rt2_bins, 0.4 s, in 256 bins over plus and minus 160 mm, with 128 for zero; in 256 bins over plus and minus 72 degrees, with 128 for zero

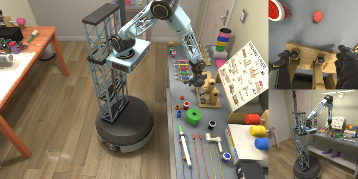R 644 60 65, 18 13 -98, -59 81 0, 152, tips 0 -90 177, 30 91 178, 0 90 178, -30 91 178. Base. Camera 743 -1064 1132, -35 62 -70, 88 47 -3

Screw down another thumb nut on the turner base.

0 129 122 136 128 128 128 13 128 134 128 128 120 128 128 121 128 128 121 128 128 128 128
